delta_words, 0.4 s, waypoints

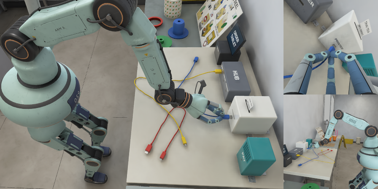R 267 758 498, 87 49 -12, 10 -40 -91, 2, tips 0 -10 146, 6 3 145, -8 6 146. Base. Camera 812, -4 78 63, 100 5 0

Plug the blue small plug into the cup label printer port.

R right 11 up 2 near 1 tipaway 0 close 2t500503498i498499499m505496497 B500500500
